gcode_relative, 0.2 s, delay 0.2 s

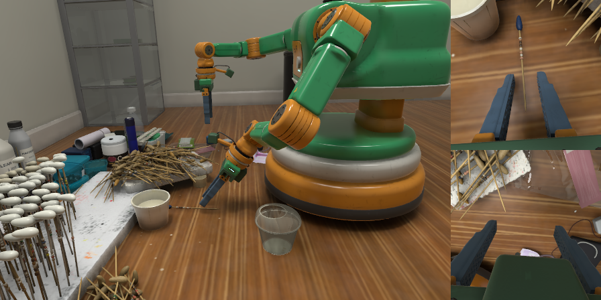R 396 -227 180, 0 -1 -100, 0 -100 1, 80. L 378 99 32, 61 -3 -79, -5 -100 0, 30. Camera 268 829 428, 7 -94 -33, -100 -6 -4

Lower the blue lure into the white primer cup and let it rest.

T2 G91 G1 X-3.6 Y1.9 Z-3.0 A0.0 B0.0 C0.0 S18.4
